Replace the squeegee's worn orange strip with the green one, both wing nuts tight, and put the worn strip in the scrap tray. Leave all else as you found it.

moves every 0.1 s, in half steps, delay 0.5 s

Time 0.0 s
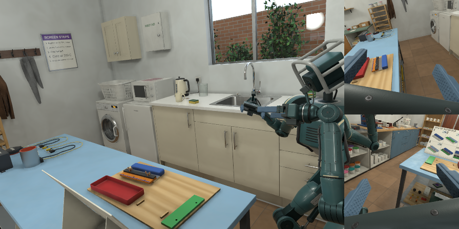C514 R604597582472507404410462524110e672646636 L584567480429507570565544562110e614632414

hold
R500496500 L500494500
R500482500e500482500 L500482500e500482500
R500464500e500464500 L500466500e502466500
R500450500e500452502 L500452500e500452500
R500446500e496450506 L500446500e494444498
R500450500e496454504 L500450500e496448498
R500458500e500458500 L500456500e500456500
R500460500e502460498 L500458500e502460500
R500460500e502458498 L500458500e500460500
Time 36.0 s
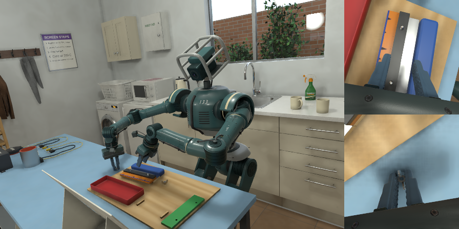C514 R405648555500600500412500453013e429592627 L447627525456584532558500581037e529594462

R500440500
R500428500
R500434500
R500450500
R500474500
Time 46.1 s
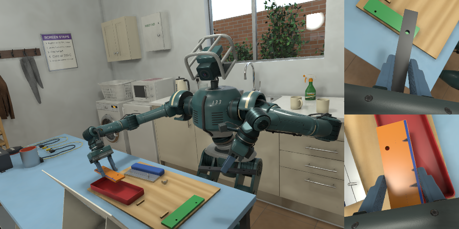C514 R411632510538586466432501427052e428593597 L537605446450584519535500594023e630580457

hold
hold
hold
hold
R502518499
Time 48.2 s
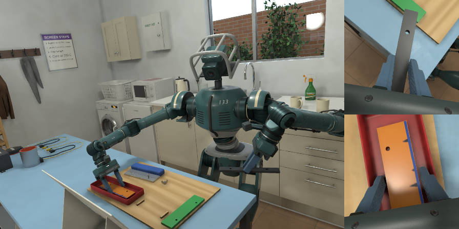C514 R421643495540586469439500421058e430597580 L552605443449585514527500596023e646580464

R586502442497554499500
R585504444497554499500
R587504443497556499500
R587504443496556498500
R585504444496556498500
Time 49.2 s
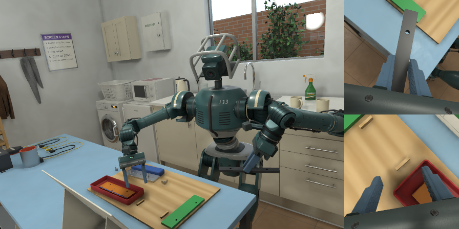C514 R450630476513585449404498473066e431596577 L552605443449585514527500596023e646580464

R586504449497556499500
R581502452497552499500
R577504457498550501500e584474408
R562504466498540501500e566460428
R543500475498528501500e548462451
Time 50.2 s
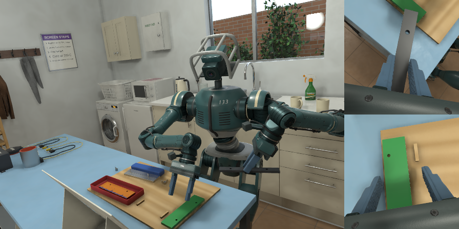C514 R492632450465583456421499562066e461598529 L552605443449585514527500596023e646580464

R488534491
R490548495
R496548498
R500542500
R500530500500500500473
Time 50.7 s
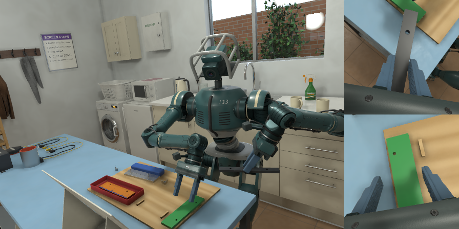C514 R495632448463583458425500567066e464595526 L552605443449585514527500596023e646580464

R500516500
hold
hold
R500500500
hold
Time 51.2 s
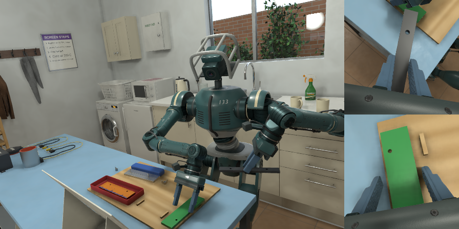C514 R493643447463583458425500566066e465600527 L552605443449585514527500596023e646580464

R500498500
R500480500
R498458501500498500500
R498440501500492500500
R495438503500484500500
R491454508500464500500
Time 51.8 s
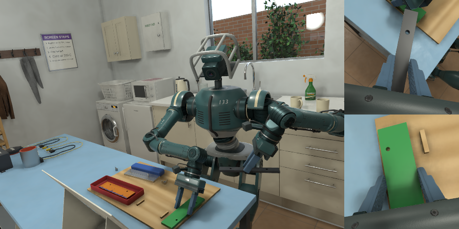C514 R493645447463583458425500567051e465601528 L552605443449585514527500596023e646580464

R484476512500444500500
R480492517500432500500
R481498519500428500500
R484502519502428499500
R482504521502428499500
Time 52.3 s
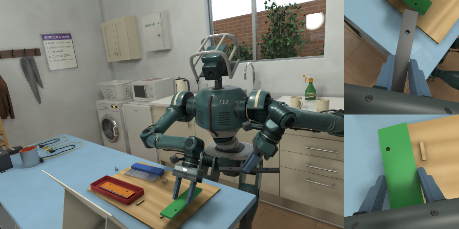C514 R493633448467583455420500560051e462596528 L552605443449585514527500596023e646580464

R482502521500430500500
R482502523500430500500
R483502525500428500500
R481502526500426500500
R481502526500426500500
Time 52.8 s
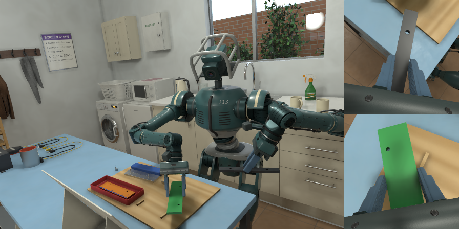C514 R488632452499583445400500502051e446594542 L552605443448585514527500596023e646580464

R479500527500428500500
R480500529500428500500
R480502529500430500500
R479502527500436500500
R482500523498446501500
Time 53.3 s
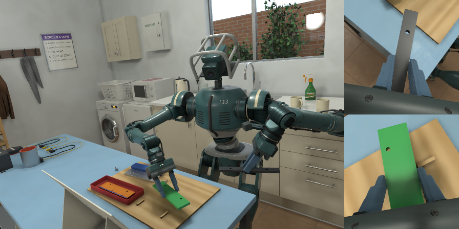C514 R483633459532583455419500442051e439594553 L552605443449585514527500596023e646580464

R490500514498468501500
R496500505500486500500
hold
hold
B500500499
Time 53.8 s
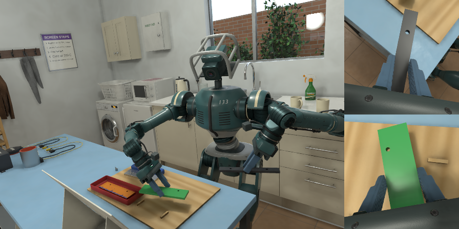C514 R477633466553583482466501406051e440594551 L552605443449585514527500596023e646580464

B500497490
B500492475
B500487457
B499483444
B499480435
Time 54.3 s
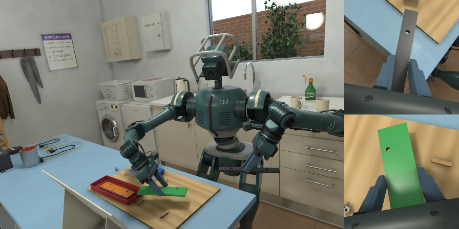C514 R477633467554583487476500403051e441594549 L552605443449585514527500596023e646580464

B499479431
B499480434
B499483442
B499487456
B500492472
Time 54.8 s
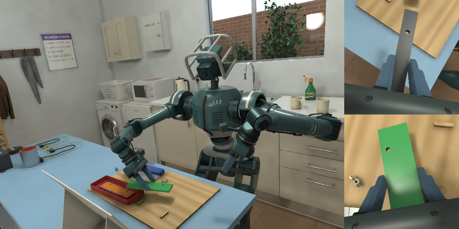C514 R459633482552583480463500407051e436594565 L530605448451585521539500592023e630580458

hold
hold
hold
hold
hold
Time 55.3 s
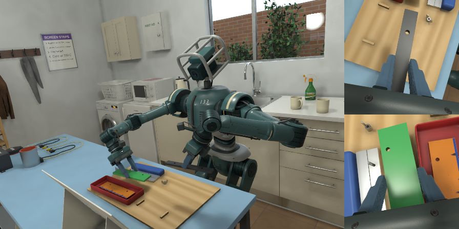C514 R437633510547583469445500416051e430594598 L500605463456585530557500582023e597580451

hold
hold
R510500516
R519500530
R526500541
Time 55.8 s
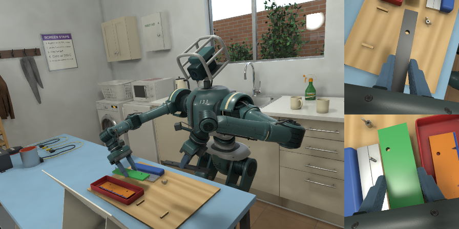C514 R436633511546583469445500417051e430594600 L498605463456585531558500582023e594580451

R526500538
R519506528
R509510515
R502512504
R500512500
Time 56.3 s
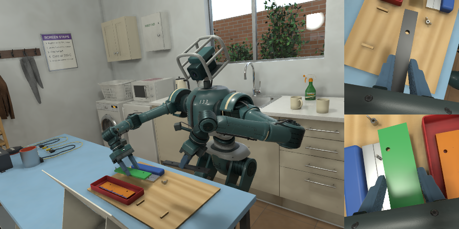C514 R439633515546583469444500417051e430594604 L498605463457585531558500581023e594580451

R500510500
R500510500
hold
hold
hold
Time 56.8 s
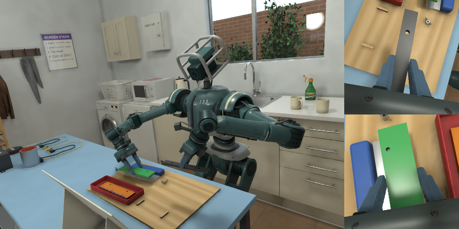C514 R442635520546583469444500417051e429596611 L498605463457585531558500581023e594580451

R500512500
R500524500 L498500503
R499528502 L485506513
R500518500500500500512 L469514529
R500510500 L450524547
L435530561
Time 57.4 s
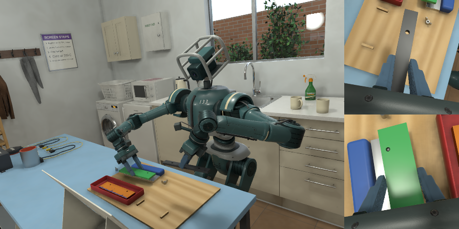C514 R442637520546583469444500417051e430597611 L498605463457585531558500581023e594580451

L426532569
R499498502 L424534570
R499482502 L423534572
R498462503 L423534572
R489450511505504504500 L423534572
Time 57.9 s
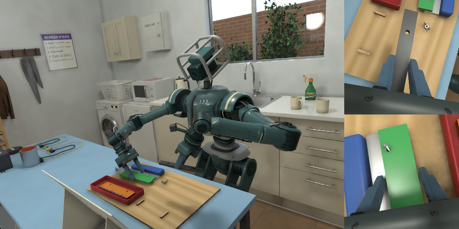C514 R442642520546583469444500417061e430599611 L493608469457585531558500581023e589582449

R474450523508510509466 L424534570e408514517
R453470544516518515500 L423536572
R431492565524526521500 L422534574
R421506575529530525500 L423534572
R418506578529530525500 L424534570497500500500
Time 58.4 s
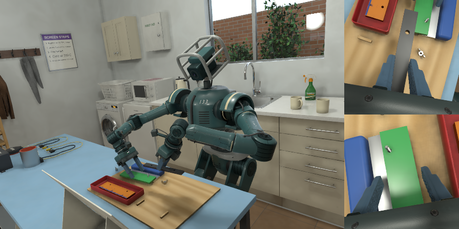C514 R442638520546583469444500417063e430597611 L473617487456584531558500581023e567589449

R418504578529530525500 L426534569
R420504577529530525500 L431530563
R425504573526528525500 L446524549
R431506568524526524500 L460518535
R453516547516518515500 L479508517
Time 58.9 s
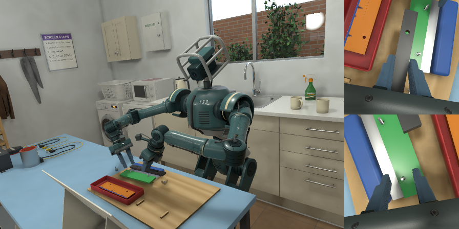C514 R428632533528593477430503428032e428589619 L453626506456584532558500581023e543593455

R476524524509510507500
R494520508
R499508502
L500500500
hold
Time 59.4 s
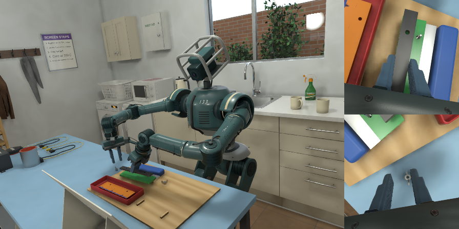C514 R408634552503600496414501449029e427584626 L438633521456585531558500581023e526596466

R500502500 L500500503
R500514500500496500500 L510500516
R500530500500492500500 L522502530
R500538503500490500500 L522506530
R500536503500492500500 L515510520
R499532502 L505512509
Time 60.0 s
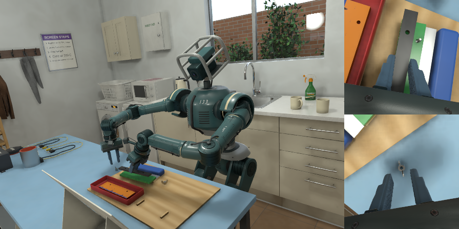C514 R405637555500600500412500453029e428585627 L437633522456584531558500581023e525596467

R500528500500498500477 L503512502
L502512501
L500512500
R500500500
L500502500
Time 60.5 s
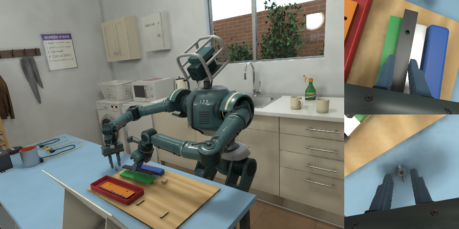C514 R405644556500600500414500448029e428587627 L440634527456584531558500581023e525598467

hold
hold
L500508500
L500514500
L500516500
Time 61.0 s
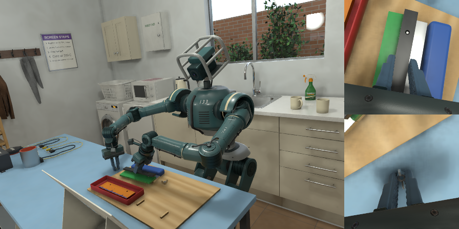C514 R405648556500600500415500448013e428589627 L441637528456584531558500581023e526599467

R500498500 L500512500500500500512
R500482500
R501462498
R501442498
R507432495 L500496497
R523436477500502500500e496470489 L501478498
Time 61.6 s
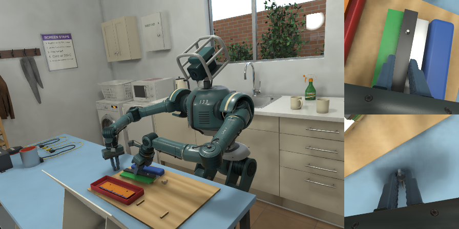C514 R405648556500600500415500448013e428589627 L441640528456584531558500581023e526600467

R545454459500504500500 L506458499
R562474444500504500500 L532458502503500502500
R569490437500506500500 L559474503505500507524
R571500436 L580494502507500508500
R564502441500504500500 L587508502507500508500
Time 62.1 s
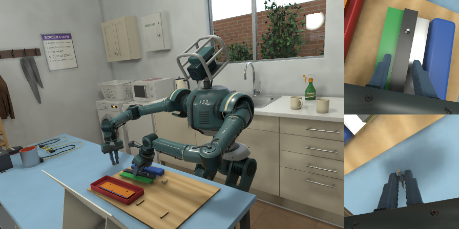C514 R405637555500600500415500448013e428585627 L441640528456584531558500581035e526600467

R551502454500504500500 L585520505507500508500
R536500467 L572524506507500508500
R518500484 L541532506
L511538509
L497528508
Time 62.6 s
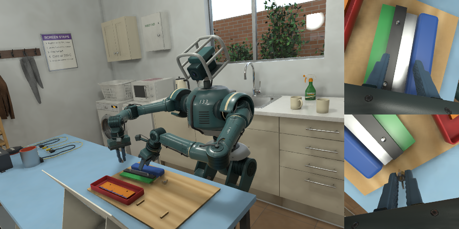C514 R420631542500600500413500451013e427582616 L451633528453582533558500582045e534599461

hold
hold
L500500500500500500472
R500500500
hold
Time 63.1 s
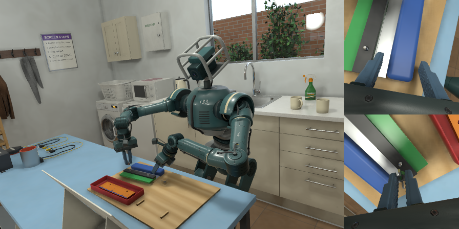C514 R428631534499600500412500453013e427583609 L466639529449578537558500582059e548605457

hold
hold
L498506499
L498510499
L498512499
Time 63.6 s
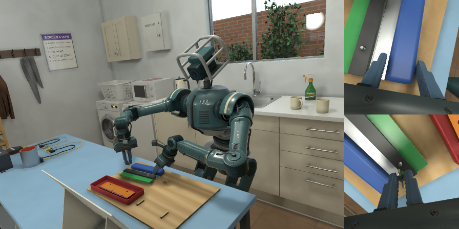C514 R428631534500600500412500453013e427583609 L465641529449578537558500582045e548606458

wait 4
R498500499
hold
hold
hold
R501516493
R504530488
R506532489
R501522496500502500500
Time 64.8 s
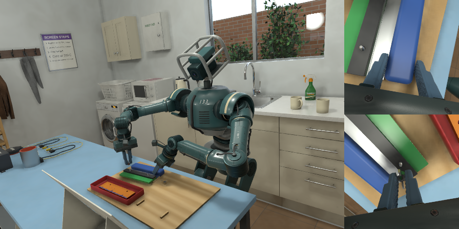C514 R429631534499600500412500453013e427583609 L465641529449578537558500582045e548606458

R498514499500512500500
R498510499500524500500
R500504500500532500500
R500502500500536500500
R500502500500538500500
R498502499500540500500
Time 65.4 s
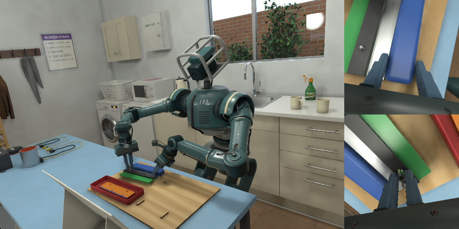C514 R429636532499600500412500453013e428585608 L465641529449578537558500582045e548606458

R498502499500538500500
R500502500500536500500
R500502500500522500500
hold
R498502499
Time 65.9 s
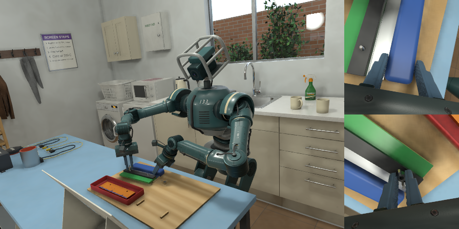C514 R430637533500600500402500479013e428586608 L465641529449578537558500582045e548606458

hold
R498500499498500499537
hold
R500502500500500500500
R500502500
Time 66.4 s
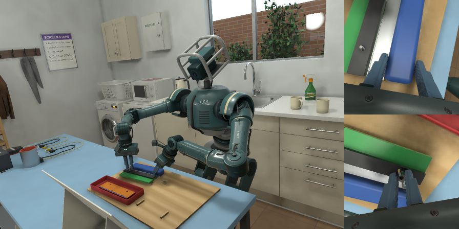C514 R430637533499600500400499503013e428587608 L465641529449578537558500582045e548606458

hold
hold
R501500498
R511492499
R522486502
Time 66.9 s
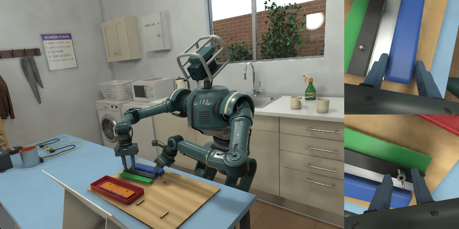C514 R429637532500600500400500503036e428587608 L465641529449577537558500582045e548606458

R521488519500496500500
R517496536500490500500
R527502534500488500500
R542502515501488498500
R541502486501488498500
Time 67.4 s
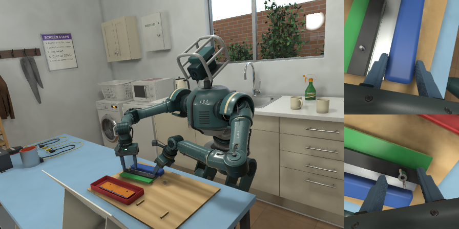C514 R430637532500600500400500503050e428587608 L465641529449577537558500582045e548606458

R532502466501486498500
R511502453500486500500
R497502452500486500500
R474500462500488500500
R455500483498488499500
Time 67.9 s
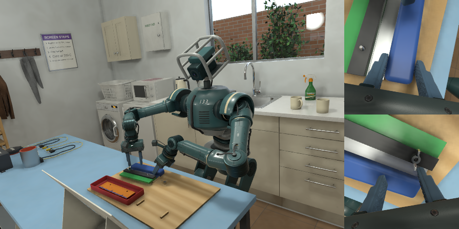C514 R438635538499600500400499496050e427587613 L465641529449577537558500582045e548606458

R453500509498488499500
R461500530499488502500
R474502546499488502500 L501512498498502499500
R488502554502488501500 L501512498
R515502550502488501500
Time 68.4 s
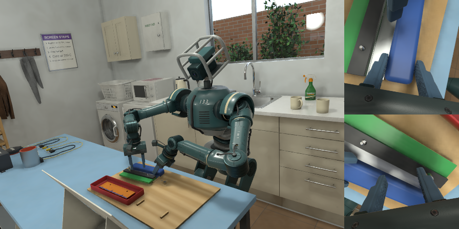C514 R440636529500600501401500484049e429587603 L465641529448577537558500582045e548606458

R537502534502488501500
R543502506501488498500
R542502482501488498500
R530502462501488498500
R517500455501486498500
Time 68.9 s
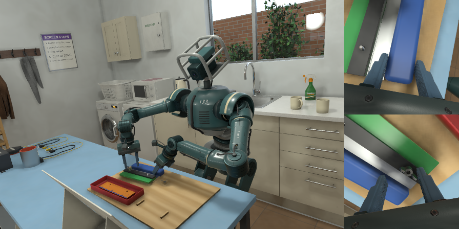C514 R432636536500600500404500473050e427586611 L465641530449577538559500581045e548606458

R489500456500486500500
R468500467498488499500
R455500490498488499500
R453500514500488500500
R460500535499488502500
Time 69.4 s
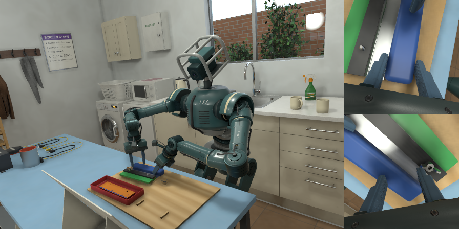C514 R441636537499600500407500463050e427587610 L465641530448577538559500581045e548606458

R473502545499488502500
R496502550500488500500
R520502546502488501500
R537502524502488501500
R544502499501488498500e499496494
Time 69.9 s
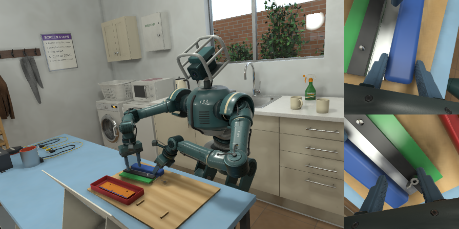C514 R434636532501600500412501453049e428586606 L465641529448577537558500582045e548606458

R541502476501488498500
R531500463501488498500
R509500453501486498500
R483500456500488500500
R463502473498488499500
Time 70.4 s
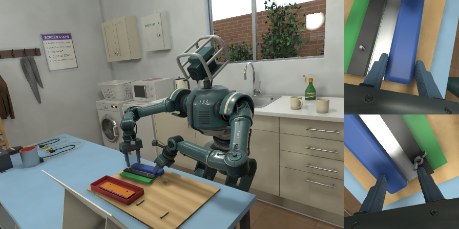C514 R434636542499600499418499443050e427586617 L465641530449577538559500581045e548606458

R452500496498488499500
R451500517499488502500
R460500532499488502500
R477502548500488500500
R500502551500488500500
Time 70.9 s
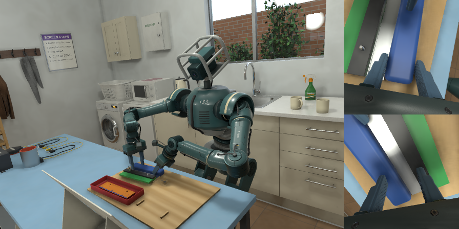C514 R439636534500600501424500435049e428585608 L465641529448577537558500581045e548607458

R524502537502488501500
R542502515502488501500
R547502496501488498500
R540502478501488498500
R526502460501486498500
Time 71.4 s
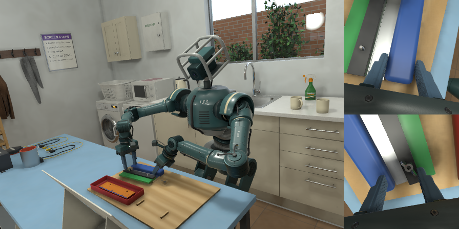C514 R430636538500600500432500427050e427585614 L465641529448577537558500581045e548606458

R505500451501486498500
R477500461498486499500
R457500477498488499500
R450500499
R456500517
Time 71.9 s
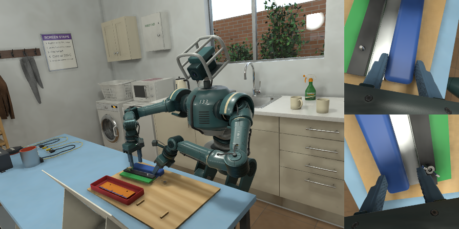C514 R438637541499600500440500420050e427585616 L465641530448577538559500581045e548606458

R464502536499500502500
R479502542
R492502519
R497500488
R505500461
